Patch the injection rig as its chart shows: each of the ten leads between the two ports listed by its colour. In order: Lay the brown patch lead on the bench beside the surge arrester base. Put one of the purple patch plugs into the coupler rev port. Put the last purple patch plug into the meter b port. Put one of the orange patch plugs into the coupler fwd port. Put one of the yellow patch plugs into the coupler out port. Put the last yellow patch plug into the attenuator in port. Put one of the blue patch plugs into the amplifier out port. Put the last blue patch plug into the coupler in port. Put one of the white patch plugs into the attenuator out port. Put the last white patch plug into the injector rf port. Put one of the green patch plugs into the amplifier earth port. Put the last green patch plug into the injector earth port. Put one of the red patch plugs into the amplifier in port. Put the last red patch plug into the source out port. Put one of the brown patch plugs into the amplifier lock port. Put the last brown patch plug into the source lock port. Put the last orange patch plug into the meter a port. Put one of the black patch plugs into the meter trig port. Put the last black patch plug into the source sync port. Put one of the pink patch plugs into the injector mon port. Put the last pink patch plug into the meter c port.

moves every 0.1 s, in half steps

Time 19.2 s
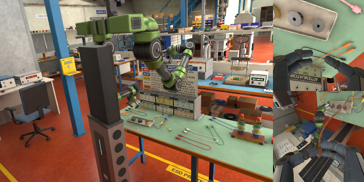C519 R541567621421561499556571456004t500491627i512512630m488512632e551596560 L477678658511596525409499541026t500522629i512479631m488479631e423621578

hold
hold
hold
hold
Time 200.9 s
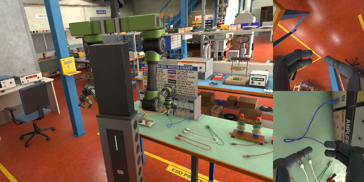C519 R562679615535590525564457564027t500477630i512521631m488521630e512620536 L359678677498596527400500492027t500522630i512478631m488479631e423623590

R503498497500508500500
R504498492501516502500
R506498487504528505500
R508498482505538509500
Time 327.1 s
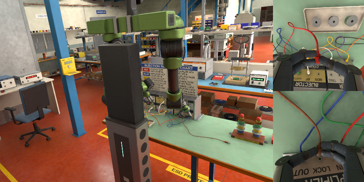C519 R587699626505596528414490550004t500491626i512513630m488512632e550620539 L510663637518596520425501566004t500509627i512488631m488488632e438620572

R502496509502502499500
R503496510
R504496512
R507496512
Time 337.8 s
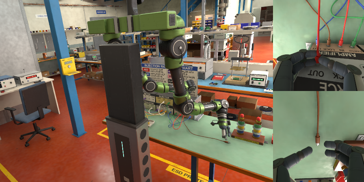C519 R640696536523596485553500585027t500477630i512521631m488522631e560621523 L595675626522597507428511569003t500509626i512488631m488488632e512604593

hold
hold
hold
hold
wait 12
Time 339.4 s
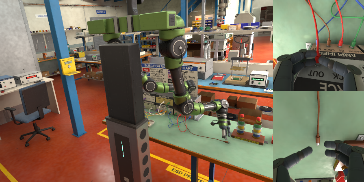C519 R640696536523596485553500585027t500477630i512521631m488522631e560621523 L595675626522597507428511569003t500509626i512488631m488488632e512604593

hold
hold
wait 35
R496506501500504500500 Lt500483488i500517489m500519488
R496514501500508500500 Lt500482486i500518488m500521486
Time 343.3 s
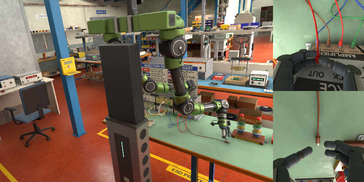C519 R640697536523596485554500584027t500477630i512521631m488522631e560621523 L595675626522597507428511569003t500509626i512488631m488488632e511605593

R496524501500514500500
R496530501500518500500
R496534501500516500500
R497536500500512500500
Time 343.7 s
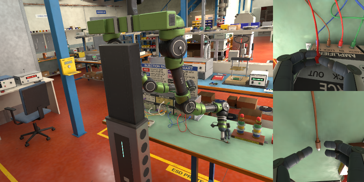C519 R640702536522596483561500579027t500477630i512521631m488522631e563620524 L595675626522597507428511569003t500509626i512488631m488488632e511605593

R497530500 Lt500483487i500517488m500519487
R497520500 Lt500484489i500516490m500518489
R497510500 Lt500486491i500514491m500516490
Lt500487491i500513491
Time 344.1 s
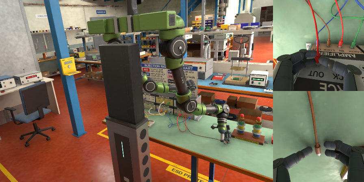C519 R640705536521596483563500578026t500477630i512520630m488522631e566620525 L595675626522597507428511569004t500509626i512488631m488488632e511605593

Ri500501501
Lt500485489i500515490m500517489
Lt500483488i500517489m500519488
Ri500502502 Lt500481485i500518487m500520486
Rt500505500i500496501m500495500
hold
Rt500505500m500495500
Rt500505500i500496501m500495500
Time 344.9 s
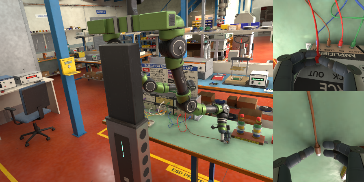C519 R640705536521596483563500578018t500482630i512517630m488518631e566620525 L595675626522597507428511569003t500509626i512488631m488488632e511604593

Rt500505500i500496501m500495500 Lt500483488i500517489m500519488
Rt500505500i500496501m500495500 Lt500481486i500518488m500521486
Rt500505500i500496501m500495500 Lt500483487i500517488m500520487
Rt500501500i500496501m500499500 Lt500482486
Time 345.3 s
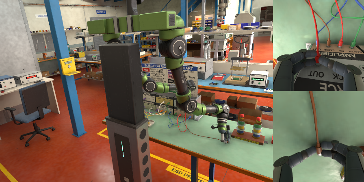C519 R640705536521596483563500578009t500487630i512513630m488513631e566620525 L595675626522597507428511569003t500509626i512488631m488488632e511604593

Rt500504497i500498499m500497498 Li500518488m500521486
Rt500513491i500492496m500490494
Rt500520484i500486492m500484490 Lt500482487i500517488m500520487
Rt500521483i500484491m500482489 Lt500485490i500515490m500517489
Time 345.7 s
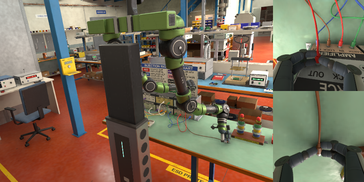C519 R640705536521596483563500578005t500490627i512513629m488512630e566620525 L595675626522597507428511569003t500509626i512488631m488488632e511604593

Rt500518487i500483490m500481488
Rt500517487m500482488 Lt500483488i500517489m500519488
Lt500481485i500518487m500521486
Lt500482487i500517489m500520487
Lt500485490i500515490m500517489
Lt500486491i500514491m500516490
hold
Lt500492495i500509494m500511493
Lt500504500i500499497m500500496
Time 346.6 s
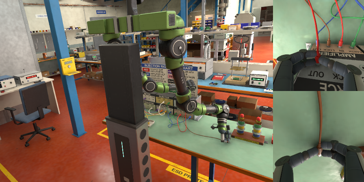C519 R640705536521596483563500578004t500491625i512513629m488513631e566620525 L595675626522597507428511569004t500509627i512488631m488488632e511604593

Lt500512503i500492499m500492498
Lt500514503i500490499m500490498
Lt500513503i500491501
Lt500505501i500496501m500495501
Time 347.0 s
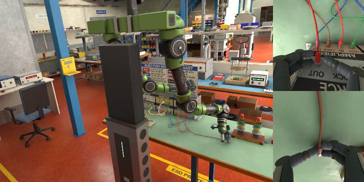C519 R640705536521596483563500578004t500491625i512513629m488513631e566620525 L595675626522597507428511569024t500522629i512480630m488480630e511605593

hold
Lm500500501
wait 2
L497496500
R496500498 L497494500
R496490498 L497488500
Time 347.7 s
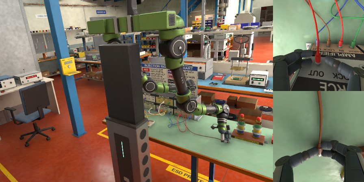C519 R640705536521596483563500578004t500491625i512513629m488513631e566620525 L595675626522597507428511569027t500523629i512479631m488479631e511605593

R496478498 L495480496
R496454501500496497500t500516489i500484491m500483490 L487464487
R492430506502490493500t500513492i500487493m500485492 L476452476
R485402517507476487500t500512493i500488494m500486492 L447444468502498499500
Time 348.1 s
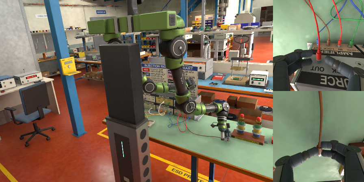C519 R640700536523596484561499579004t500491626i512513630m488513631e562621524 L594670624522597507428511569027t500523629i512479631m488479631e509606592

R474384528512462480500 L417448471502498496500
R462370542514450476500t500514491i500486492m500485491 L385464489504496492500
R452364555514444476500t500516488i500484490m500483489 L362482511504494492500
R443366570512440480500t500518486i500483489m500481488 L349498531505490494500
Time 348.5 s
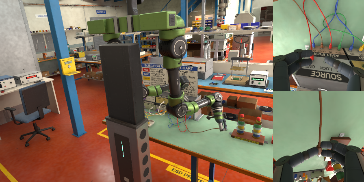C519 R635680542536593498540487591004t500491626i512512631m488513631e547623517 L579664621525596509427512568027t500523629i512479631m488479631e492616589

R436374580509438483500 L348508542504486495500
R426394593506434488500 L350512548504484499500
R416414604504432492500 L353514552506480501500
R406440614500430497500 L353514552505478504500
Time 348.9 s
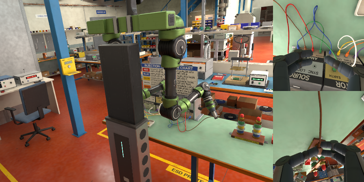C519 R624662557541590515505481598004t500492626i512512631m488513631e538623510 L554665629526596513422512562027t500523629i512479631m488479631e471622587

R400462619497432500500 L353514552504476505500
R395482622494434502500 L353514552502476506500
R396494624494434505500 L353514552502476506500
R396502627492436506500 L354514550503474508500
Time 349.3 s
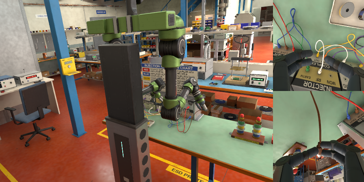C519 R608657577533591526468484594004t500492626i512512631m488513631e539622507 L530667638522596518415510551027t500523629i512479631m488479631e456623582

R396510627492438506500 L354514550503474508500
R396514627489440506500 L354514550505472509500
R399520627489440506500 L356512549505472509500
R404526631489442506500 L360512545505474509500
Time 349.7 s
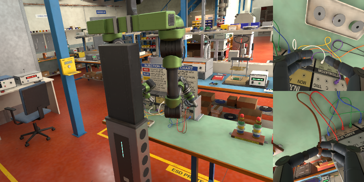C519 R591659598520593530439488578004t500492626i512512631m488513631e544623514 L507670647515596522408506538027t500523629i512479631m488479631e447622575

R412534632489444506500 L371510542505476506500
R433546628492452506500 L390510535505480506500
R455556621492460506500 L411508529504482505500
R485560598495474504500 L435506520504486505500
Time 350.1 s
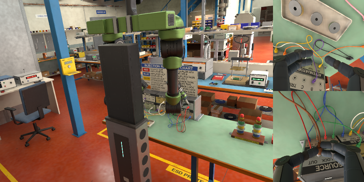C519 R579666619509595528420490559004t500492626i512512631m488513631e546622529 L487672653509596525404502526027t500523629i512479631m488479631e445621568

R508558575 L454502513
R520548548 L474500505
R522536528 L487498500501498502500
R514520512
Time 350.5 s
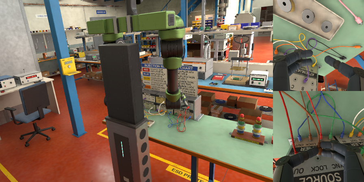C519 R580675629506596527416490554004t500492626i512512631m488513631e548620538 L481672655507596526403501523027t500523629i512479631m488479631e445621566

Rt500516488i500484489m500482488
Rt500514492i500487492m500484491
Rt500512493i500488493m500486492
hold
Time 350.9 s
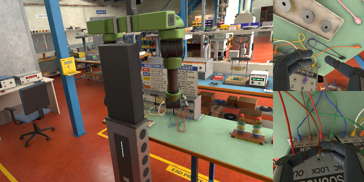C519 R581676630506596528416490554004t500492626i512512631m488513631e548620539 L481672655506596527402500522027t500523629i512479631m488479631e445621566

Ri500487492m500485491
hold
hold
R502500496 L502500499
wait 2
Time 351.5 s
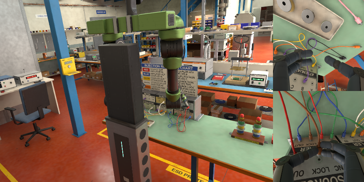C519 R582676630506596528416490554004t500491626i512512631m488513631e548620539 L482672655506596527403500522027t500523629i512479631m488479631e445621566

L500498497
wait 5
R501496502498498501500
R505496506495498504500
R507494509494498505500
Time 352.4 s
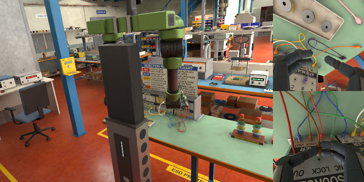C519 R582676630506596527416490553004t500491626i512512631m488513631e548619540 L482672655506596527403500522027t500523629i512479631m488479631e445621566

R510494513492498506500
R509494511494498505500
R509496511
R509498511
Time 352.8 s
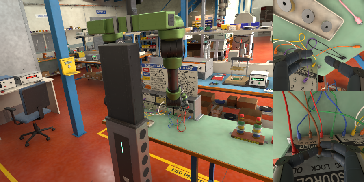C519 R584675632503597523416490553004t500491626i512512631m488513631e550618544 L482672655506596527403500522027t500523629i512479631m488479631e445621566

R510498510
R509496511t500514491i500486491
R510496513t500516489i500485490m500483490
Rt500518487i500483489m500481488
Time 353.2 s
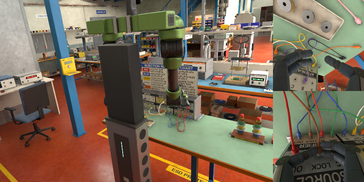C519 R585675633502597523416490553004t500491626i512512631m488513631e550617546 L482672655506596527403500522027t500523629i512479631m488479631e445621566

Rt500518486i500482488m500480487
hold
hold
hold
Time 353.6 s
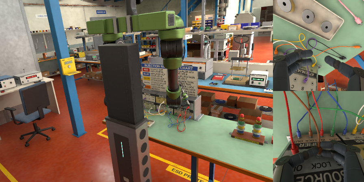C519 R585675634502597523416490553004t500492626i512512631m488513631e551617546 L482672655506596527403500522027t500523629i512479631m488479631e445621566

hold
hold
R501496504
R505496509
R509496515
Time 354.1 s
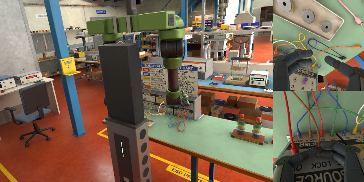C519 R585675634502597523416490553004t500492626i512512631m488513631e551617547 L482672655506596527403500522027t500523629i512479631m488479631e445621566

R513494520
R518494524
R520494525
R518494524
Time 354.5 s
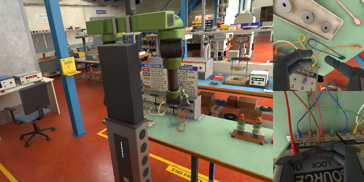C519 R585675634502598522416490553004t500492626i512512631m488513631e551617548 L481672654507596527403500522027t500523629i512479631m488479631e445621566

R511496517
R507496509
R501498502
R498498497
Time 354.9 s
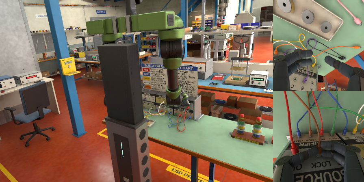C519 R585675634502597523416490553004t500492626i512512631m488513631e551617547 L481672655506596527403500522027t500523629i512479631m488479631e445621566

hold
R498498497
hold
hold
hold
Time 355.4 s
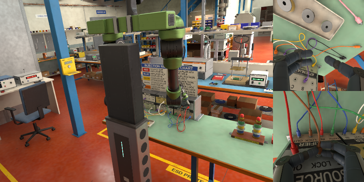C519 R585675634503597523416489553004t500492626i512512631m488513632e551617546 L482672655506596527403500522027t500523629i512479631m488479631e445621566

hold
R496498498
hold
R495498496
hold
hold
R499498498
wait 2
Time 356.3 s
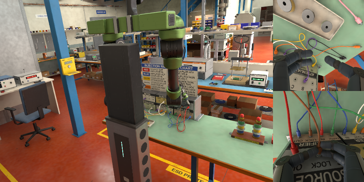C519 R585675634502597523416489553004t500492626i512512631m488513632e551617546 L482672655506596527403500522027t500523629i512479631m488479631e445621566

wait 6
Rt500515489i500485490m500483489
R496498498t500504497i500495495m500494495
Rt500490502i500506498m500505498
Rt500486503i500509499m500509499
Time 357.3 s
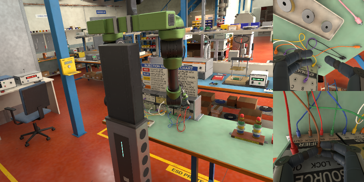C519 R585675634503597523416489553005t500491626i512512631m488512631e551617546 L482672655506596527403500522027t500523629i512479631m488479631e445621566

Rt500485504i500510500m500510500
Ri500506501m500507501
Rt500497501m500502501
R500498497t500501500
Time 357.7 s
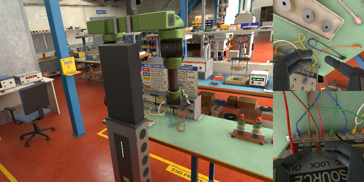C519 R585675634503597523416489553027t500477630i512521630m488521631e550617546 L482672655506596527403500522027t500523629i512479631m488479631e445621566

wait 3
R500496497
R499492496
R499484496
R490470487
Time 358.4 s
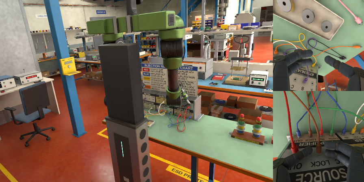C519 R585674634503597523416489553027t500478630i512521630m488521631e550617546 L482672655506596527403500522027t500523629i512479631m488479631e445621566

R482454476
R465442461500490500500
R451436450502474499500
R441446450503452500500
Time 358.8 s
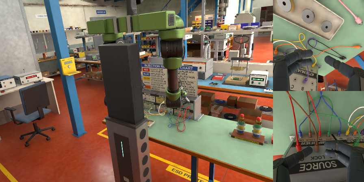C519 R580666630502597524413489549027t500478630i512521630m488521631e549619540 L482672655506596527403500522027t500523629i512479631m488479631e445621566

R439460461503434500500
R445478475504422499500
R449490487504418499500
R454498493506416498500
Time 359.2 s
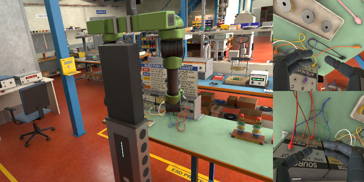C519 R571661625492597524401489511026t500478630i512521630m488521631e546622529 L482672655506596527403500522027t500523629i512479631m488479631e445621566

R455502497506416498500
R455506497506416498500
R454506500508416497500
R454510500508416497500
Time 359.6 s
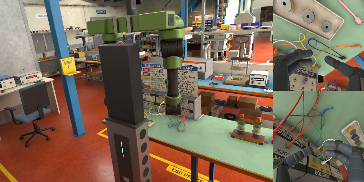C519 R563662624482596521407491465026t500478630i512521630m488521631e545623522 L482672655506596527403500522027t500523629i512479631m488479631e445621566

R456508502509416495500
R457510500508418494500
R457510500508424494500
R463510501509432495500
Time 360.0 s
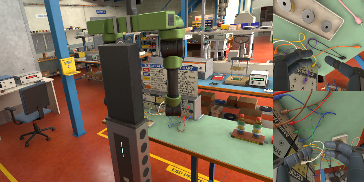C519 R556664625477596515433495426026t500478630i512521630m488521631e544623519 L482672655506596527403500522027t500523629i512479631m488479631e445621566

R467508500508442497500
R474506500506456498500
R482504499505468496500
R488502497503480498500
